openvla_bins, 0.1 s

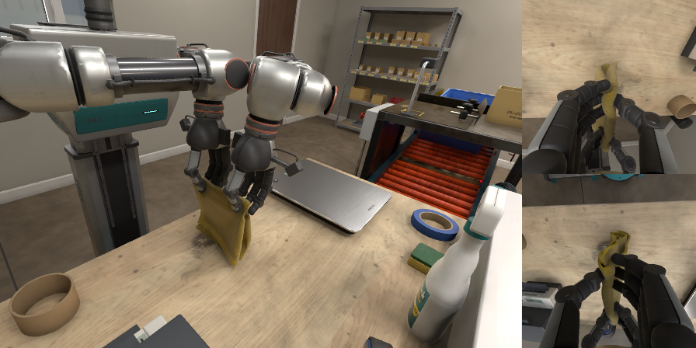R -121 21 594, -10 94 34, 61 -21 76, 8, tips 0 -13 146, 23 12 146, 0 13 148, -23 10 147. L -38 58 538, -25 88 41, -61 19 -77, 10, tips 0 13 146, 23 -7 146, 0 -14 148, -23 -9 147. Camera 445, 8 -88 -46

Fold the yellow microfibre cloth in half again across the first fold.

120 128 116 137 133 122 0 128 128 128 128 128 128 128 128 128 128 128 128 120 128 116 136 132 123 0 128 128 128 128 128 128 128 128 128 128 128 128
